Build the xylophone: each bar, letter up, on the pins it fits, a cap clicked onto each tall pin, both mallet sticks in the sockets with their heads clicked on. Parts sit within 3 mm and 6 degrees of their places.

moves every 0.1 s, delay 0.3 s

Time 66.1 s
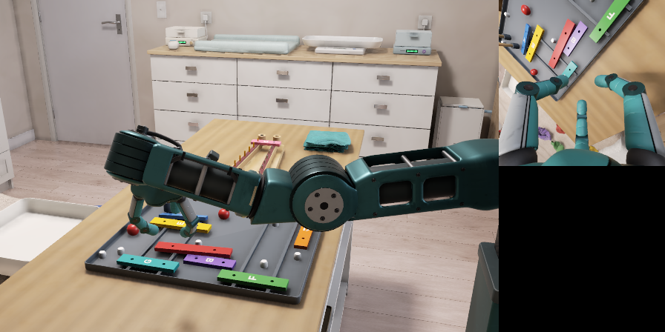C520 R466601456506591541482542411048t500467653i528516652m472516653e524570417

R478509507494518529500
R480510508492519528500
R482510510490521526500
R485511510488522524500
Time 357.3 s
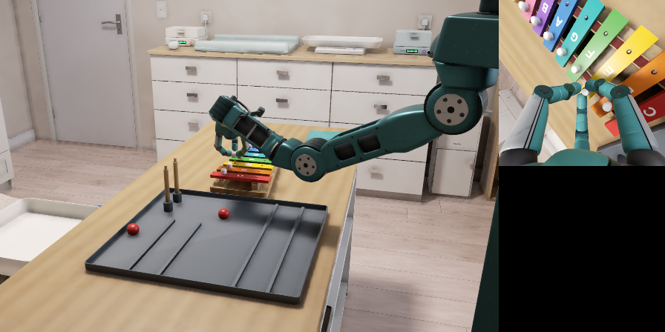C520 R489620610505587549490549414011t500490650i513507652m486508652e538600534

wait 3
R500503500
R500506499
R501507499500500499500
R501506500
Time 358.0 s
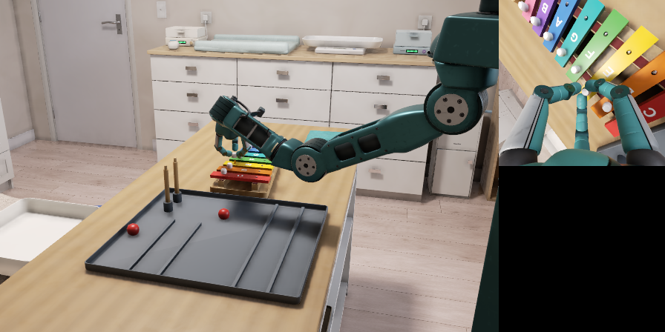C520 R489620610505587549490549414011t500490650i513507652m486508652e538600534

R500506500
R500505500
hold
hold
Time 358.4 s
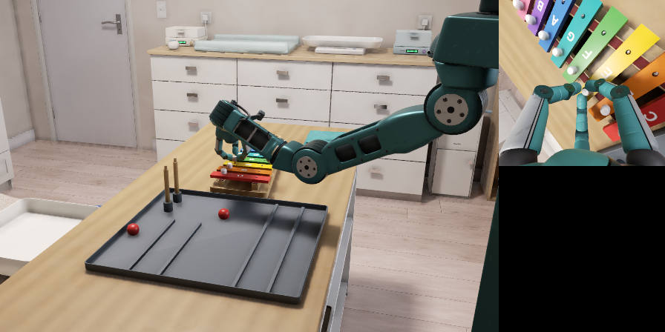C520 R489623610506587549491550414011t500490650i513507652m486508652e538601534

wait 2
Rt500499500i493496496m507496497
Rt500495501i498499498m502499498
Rt500489502i504502499m497502500
Rt500488502i506504500m495503500
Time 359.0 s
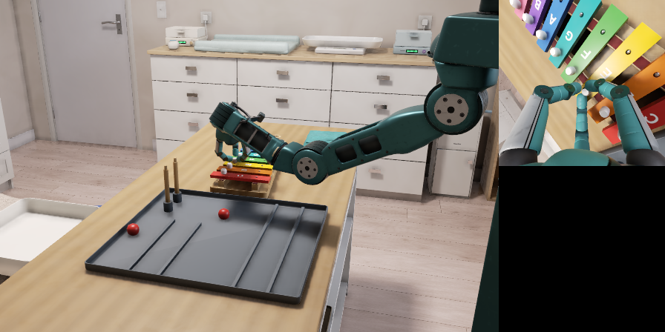C520 R489624610506587549491550414011t500490650i513508652m486508652e538602534

Rt500492502i506504501m495503501
hold
Ri502501500
hold
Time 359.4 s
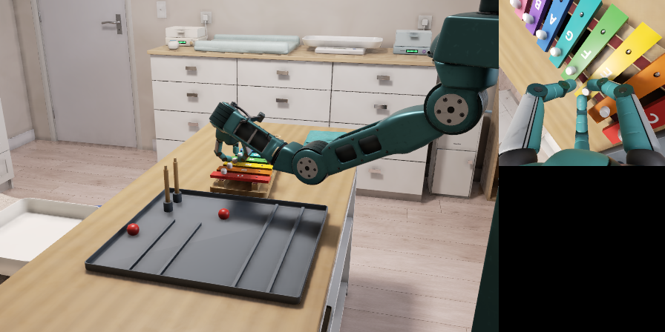C520 R489624610506587549491550414024t500479652i517510652m483510652e538602534

hold
R499493497t500506500i496498500m504497500
R498485494498499500500
R495480486491494501500t500506500m505497500
R493480478484488501500t500506500i496498500m505497500
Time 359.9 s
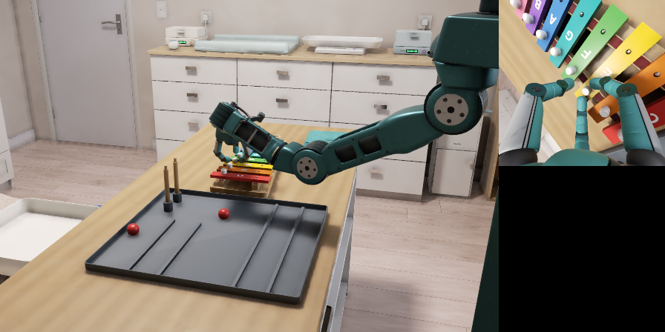C520 R489624610506587549491550414029t500477653i520511652m480511653e538602534

R491486472478484499500t500506500i496498500m505497500
R490493469475482498500t500506500i496498500m505497500
R490502471477484497500t500506500i496498500m505497500
R491509475481487497500t500506500i496498500m505497500
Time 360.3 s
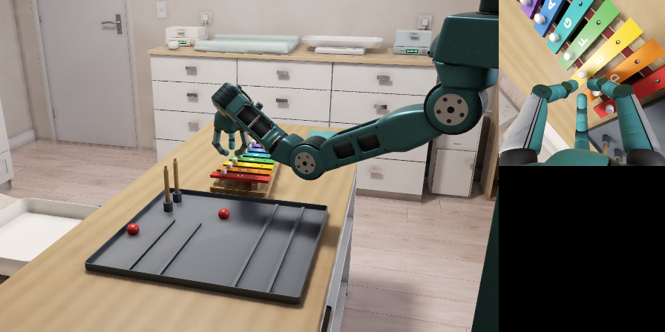C520 R486616602500594535501535406016t500486653i515509652m486508653e537599535

R494511482488492498500t500505500i496498500m505497500
R497509489494496499500i496497500m505497500
R498506495497498500500i495497500m505497499
R499503498t500502499i495497500
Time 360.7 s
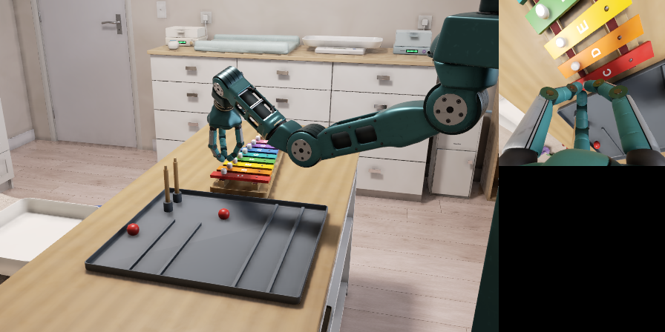C520 R482618589500600504523504403003t500493653i511506653m491505653e535592538

R500502499t500503498i498499499
R500501500500500500500t500506497i495497497m508496496
R500500500
Ri495497497
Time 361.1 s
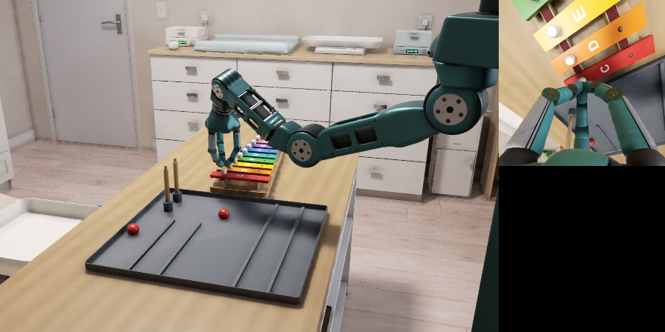C520 R481620587500600500526500403000t500493654i508505654m493504654e536593538

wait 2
R500502500
R501504500
R501506500t500505497m507496496
R500506501
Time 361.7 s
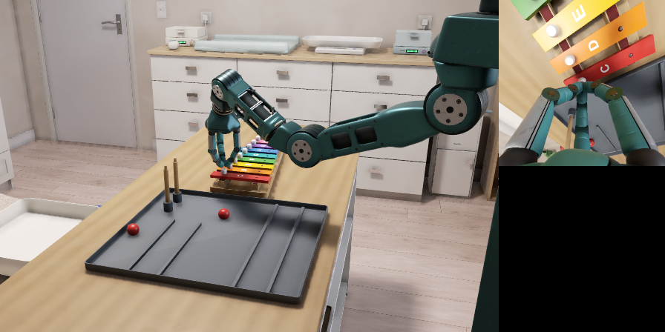C520 R481620587500600500526500403000t500493653i508504653m493504654e536593538

R500508500
R500511500t500508496i493496495m509495494
R500516500
R500522500499500498500
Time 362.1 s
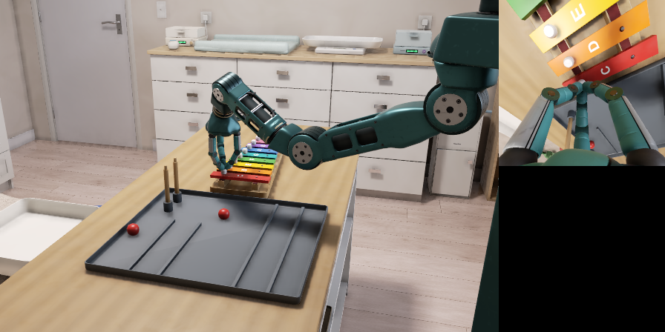C520 R481622587500600500526500403000t500493653i508504653m493504654e536594538

R500525500t500509497m510494495
R500526500
R500527500
hold
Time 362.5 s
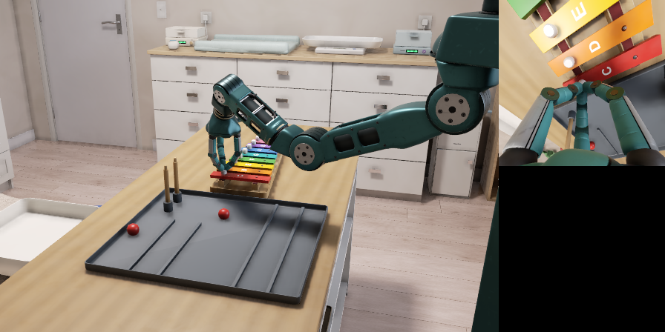C520 R481623587498600502526502403000t500494653i508505652m493504653e536595538

hold
R500521500
R500514500
R500508500
R501502500
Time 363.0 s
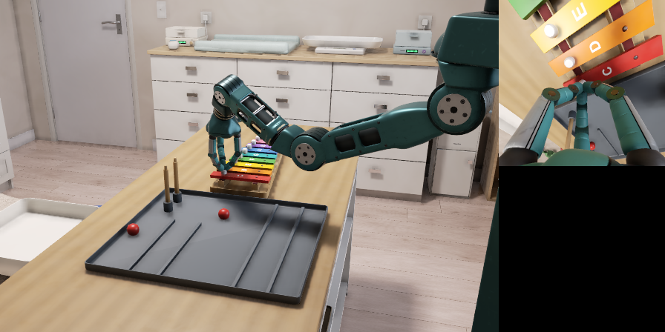C520 R481623587498600502526503403000t500494653i508505652m493504653e536595537

R501497500
R502493503t500508496i491495496m511493494
R504492512t500509495i490494495m513493493
R507494521t500510494i489494494m514492492
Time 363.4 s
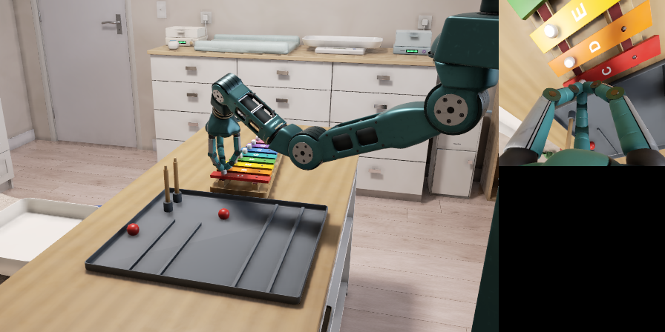C520 R481623587500600501526501403000t500494653i508504652m493504653e536594538

R508499525
R507503522t500512493i488493492m515491490
R504506513t500513493i487492492m516491489
R501507505i486492491m517490489
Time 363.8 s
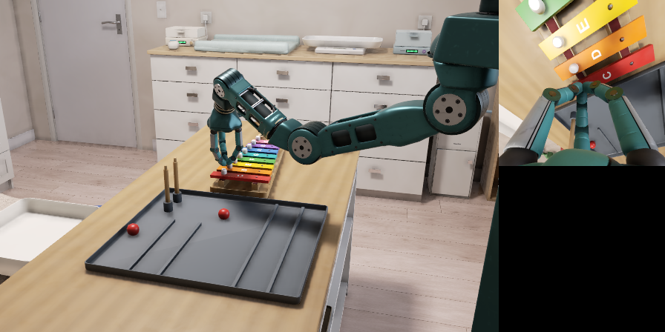C520 R483620592501600500526500403000t500494653i507504652m494504654e536591541

R500510500t500511494i488493493m515491491
R500511500t500505497i497498498m506496496
R501517500t500508496i494497496m509495494
R501523500m510494494
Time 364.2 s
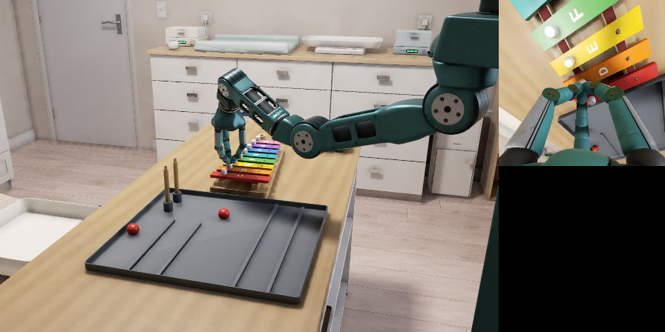C520 R485622598501600500526500403000t500494653i507504652m494504653e538589544

R501525500m510494495
R501527500i493496498
hold
hold
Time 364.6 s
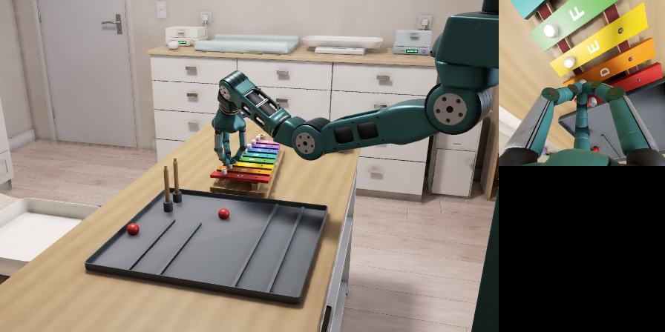C520 R485623598499600502526502403000t500494653i507504651m493504653e538590544

R500521500
R500515500
R500508500
R501502500
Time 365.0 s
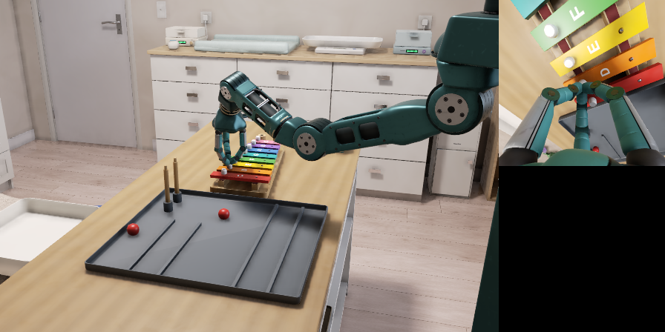C520 R485623598498600502526502403000t500494653i507504651m493504653e538591544

R501497501
R502493503i492496496m511493494
R505492511i493496496m510494494
R507494520i492496496m511494494
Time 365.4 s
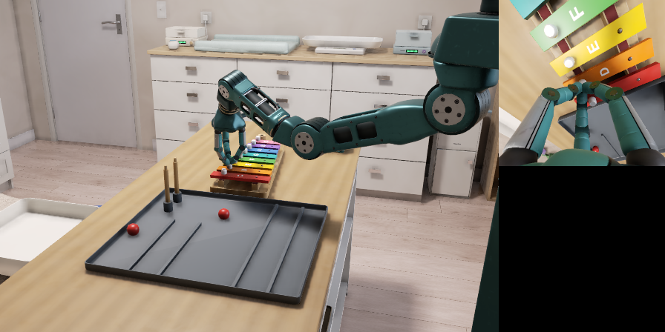C520 R485623598500600500526500403000t500493653i507504652m493504654e538590544

R508499524t500510495i491495495m512493493
R507503523i490494494m513492492
R504506513t500511494i489494493m514492491
R501507504t500512493i488493492m515491490
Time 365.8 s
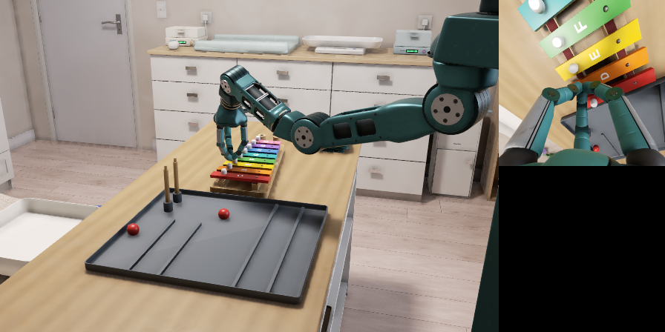C520 R487620603501600500526500403000t500493653i507504652m493504654e539586547

R500510500t500510495i491495494m513493492
R500512500t500505497i497498498m506496496
R501517500t500509496i494496496m510494494
R500523500i494496497
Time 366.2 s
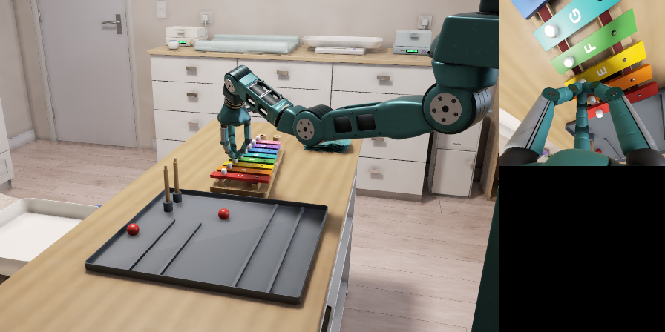C520 R489622609501600500526500403000t500494653i507504652m494504654e540584550

R500526500
R500528500
hold
Rm510494495
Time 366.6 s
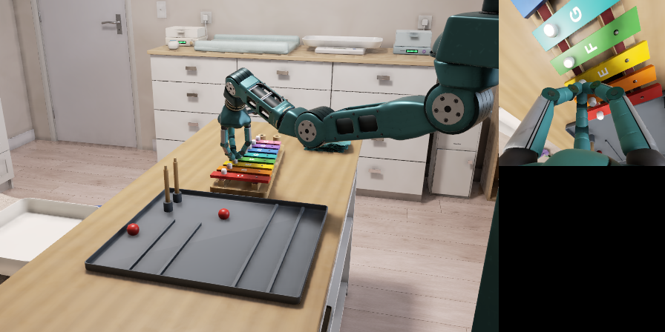C520 R489623609499600502526502403000t500494653i507504651m494504653e540585550

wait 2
R500522501
R500515501
R500508500
R501502500
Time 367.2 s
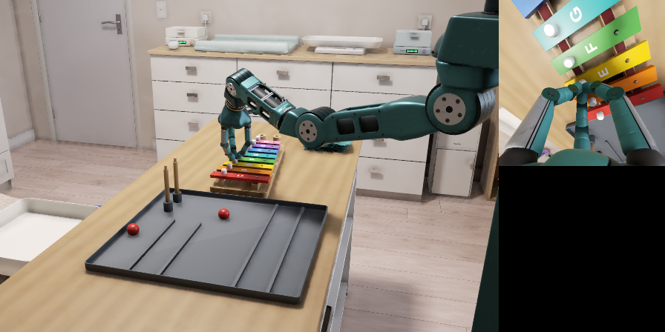C520 R489623609499600502526503403000t500494653i507504651m494504653e540585550

R501497501i492495496m511493493
R502493503t500509495i491495495m513493492
R504491512t500511494i489494494m514492491
R507494521i489493493m515492491
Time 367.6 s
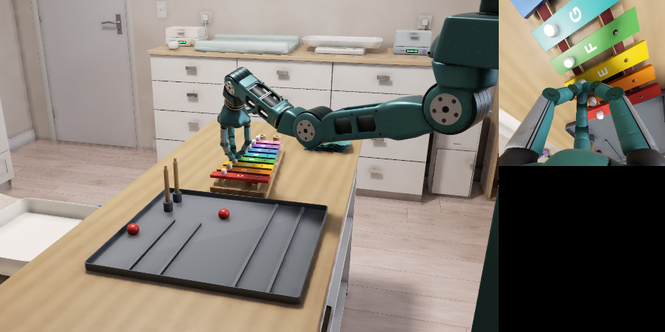C520 R489623609500600500526500403000t500494653i507504652m493504654e540585550

R509499524t500512493i488493492m516491490
R507504522t500513493i487492492m517490489
R504506513t500514492i486492491m518490488
R501507504t500515491i485491490m519489487
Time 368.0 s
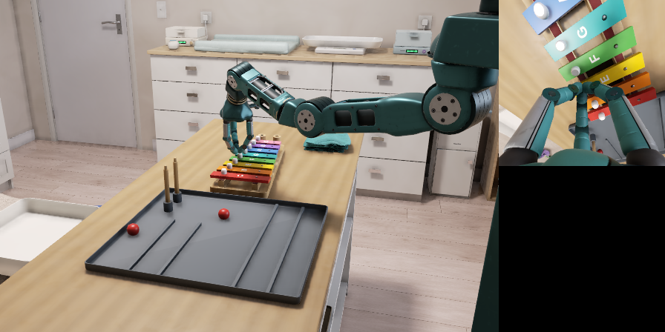C520 R491620615501600500526500403000t500494653i507504652m494504654e541579553

R500510501t500516491i484491489m520489486
R500512500t500509495i491495495m512493493
R501517500t500507496i494497497m509495495
R501523500t500508496i494496497m510494494
